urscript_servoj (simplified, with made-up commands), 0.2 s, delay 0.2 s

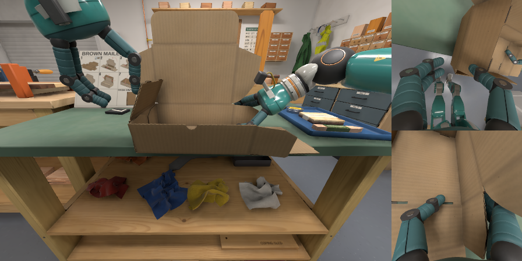R joints 57 55 -35 95 -86 53 -154, 568 -113 878, 28 73 -62, 94 -6 35, 46, tips 0 -31 145, 12 32 147, -12 32 147. L joints 76 63 -37 126 -100 94 -4, 453 147 979, 28 -21 -94, 18 -95 26, 46, tips 0 32 146, 12 -32 147, -12 -32 147. Torso joints 439. Base. Head 0 24. Camera 195 0 1012, 91 0 -41, 0 -100 0
right: servoj([0.9904, 0.9639, -0.6127, 1.6519, -1.4968, 0.9212, -2.6908])
right: rq_move(162)
right: set_thumb([0.000, -0.031, 0.145])
right: set_index([0.012, 0.032, 0.147])
right: set_middle([-0.012, 0.032, 0.147])
left: servoj([1.3213, 1.1066, -0.6389, 2.1907, -1.7466, 1.6377, -0.0682])
left: rq_move(161)
left: set_thumb([0.000, 0.032, 0.146])
left: set_index([0.012, -0.032, 0.147])
left: set_middle([-0.012, -0.032, 0.147])
set_torso([0.439])
set_base([0.000, 0.000, 0.0000])
set_head([0.0002, 0.4188])

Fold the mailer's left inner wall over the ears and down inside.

right: servoj([0.9795, 0.9540, -0.6272, 1.6469, -1.5257, 0.9051, -2.6975])
right: rq_move(146)
right: set_thumb([0.000, -0.044, 0.147])
right: set_index([0.012, 0.025, 0.146])
right: set_middle([-0.012, 0.031, 0.147])
left: servoj([1.3765, 0.9652, -0.7312, 2.1553, -1.7664, 1.7421, 0.3108])
left: rq_move(157)
left: set_thumb([0.000, 0.034, 0.146])
left: set_index([0.012, -0.031, 0.147])
set_torso([0.438])
set_base([0.000, 0.000, -0.0001])
set_head([-0.0001, 0.4168])
